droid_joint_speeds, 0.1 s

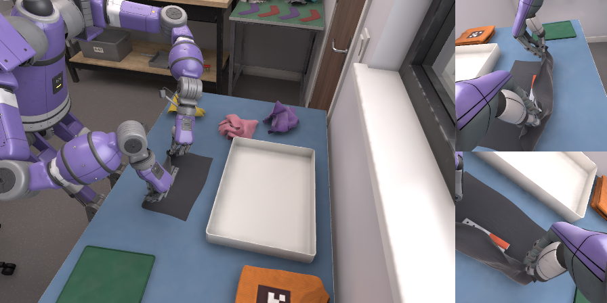R joints 57 42 -32 105 45 -98 34, 463 -231 67, -42 0 -91, 91 -1 -42, 0, tips 14 46 122, 22 55 126, 3 54 126, -13 47 122. L joints 108 23 -108 87 104 -40 0, 459 -47 64, -37 -3 -93, -48 87 16, 0, tips 15 -38 127, 21 -52 126, 4 -50 127, -13 -47 122. Torso joints 431. Base. Camera 790 -712 762, -15 71 -69, 97 24 3

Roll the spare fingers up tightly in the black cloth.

[-0.05, 0.06, 0.04, 0.15, -0.03, 0.02, 0.06, 1.00, 0.000, 0.000, 0.000, 0.000, 0.000, 0.000, 0.000, 0.000, 0.000, 0.000, 0.000, 0.000, 0.11, 0.05, -0.10, 0.21, -0.25, 0.14, 0.24, 1.00, 0.000, 0.000, 0.000, 0.000, 0.000, 0.000, 0.000, 0.000, 0.000, 0.000, 0.000, 0.000, 0.000, 0.000, 0.000, 0.00]
